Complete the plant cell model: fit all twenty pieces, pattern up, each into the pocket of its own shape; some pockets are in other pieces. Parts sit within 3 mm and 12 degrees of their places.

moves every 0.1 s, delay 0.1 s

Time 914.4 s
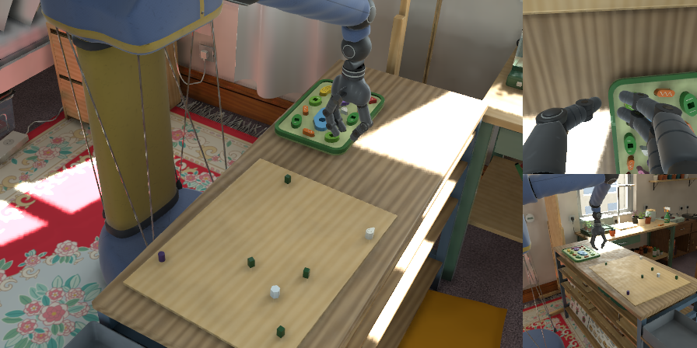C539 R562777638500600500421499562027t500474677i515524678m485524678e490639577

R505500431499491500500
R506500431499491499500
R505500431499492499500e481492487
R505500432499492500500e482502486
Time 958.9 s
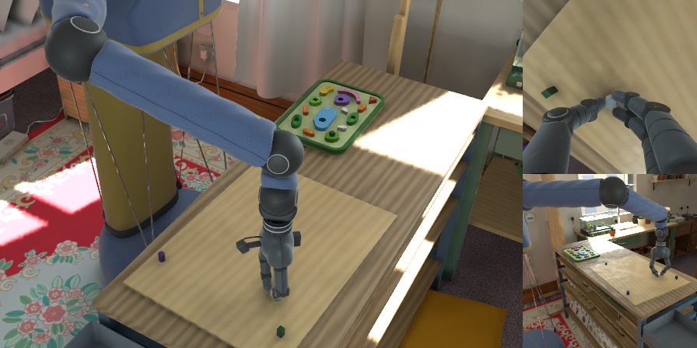C539 R512786506500600500480500598010t500482677i515512679m485516678e416659538

Rt500510496i500493496m500493497
Ri500493497m500494498
Rt500506498i500495498m500497499
hold
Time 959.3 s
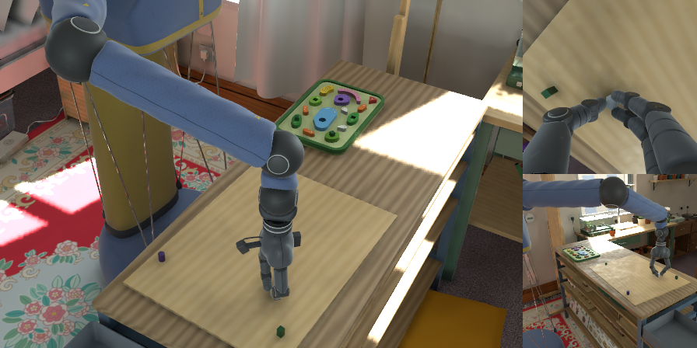C539 R512786506500600500480500598006t500484676i515511678m485514677e416659538

Rt500506498
hold
R500498502
R500490502
R500481503
R502475509500499500500
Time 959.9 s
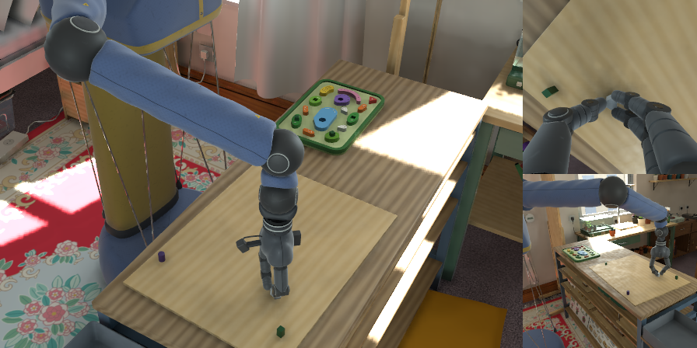C539 R512785506500600500480500598007t500484676i515511678m485514677e416659538

R504474519500497500500
R507481533500495501500e501485501
R511487545500492501500e503488501
R513495556500488501500e509491502
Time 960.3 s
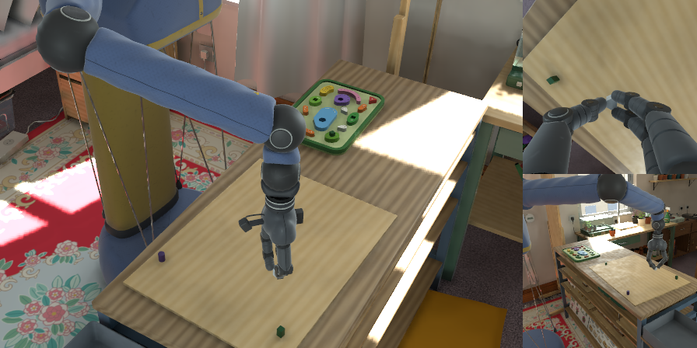C539 R514775514500600499476501597007t500484676i515511678m485514677e413653538

R514499563500485501500
R516500568501482501500
R516500568501481500500t500507498i500494498m500496499
R516501569501482500500t500508497m500495498e521495504
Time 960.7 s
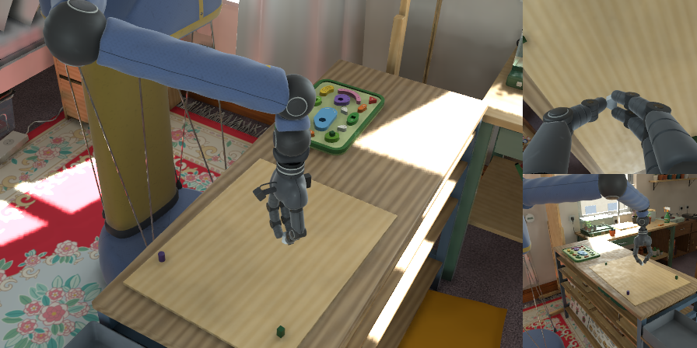C539 R519773539499600499455501590007t500484676i515511678m485514677e418651539

R516500569501482501500t500509497i500493497e527492506
R517500571501481501500e532492508
R517501570501481501500
R517500570501481500500
